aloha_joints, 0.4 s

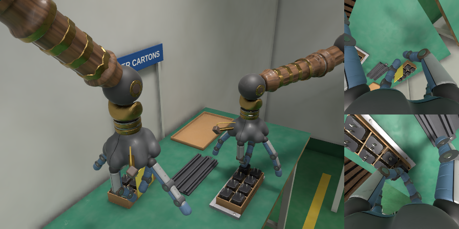R joints 50 41 -125 111 33 -86 151, 382 -34 77, 0 0 -100, 31 -95 0, 0, tips 0 -9 178, 116 0 177, 0 9 178, -115 0 177. L joints 70 97 -147 130 51 -44 1, 369 399 199, 0 -2 -100, -30 95 -2, 16, tips 0 18 179, 146 0 158, 0 -17 179, -146 0 157. Torso joints 600. Camera -131 642 682, 73 -52 -45, -60 -80 -4
[1.219, 1.685, -2.558, 2.266, 0.890, -0.766, 0.010, 0.08, 0.000, 0.018, 0.179, 0.146, 0.000, 0.158, 0.000, -0.017, 0.179, -0.146, 0.000, 0.157, 0.880, 0.721, -2.177, 1.945, 0.576, -1.495, 2.642, 0.00, 0.000, -0.009, 0.178, 0.116, 0.000, 0.177, 0.000, 0.009, 0.178, -0.115, 0.000, 0.177, 0.600]

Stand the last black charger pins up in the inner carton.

[1.219, 1.684, -2.559, 2.266, 0.890, -0.766, 0.010, 0.08, 0.000, 0.019, 0.178, 0.145, 0.000, 0.158, 0.000, -0.018, 0.178, -0.145, 0.000, 0.158, 0.880, 0.716, -2.183, 1.932, 0.569, -1.484, 2.639, 0.00, 0.000, -0.003, 0.175, 0.116, 0.000, 0.177, 0.000, 0.001, 0.174, -0.115, 0.000, 0.177, 0.600]
